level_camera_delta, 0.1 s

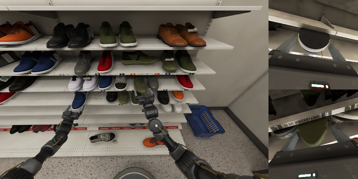R 67 486 526, -18 0 98, -98 0 -18, 110. L -514 642 490, -5 0 100, -100 -1 -5, 110. Base. Head 0 42. Camera 1375, 0 67 74, 100 0 0

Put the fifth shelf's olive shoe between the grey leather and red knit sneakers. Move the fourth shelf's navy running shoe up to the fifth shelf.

R501500495503500487500 L501500494499500513500 E500500
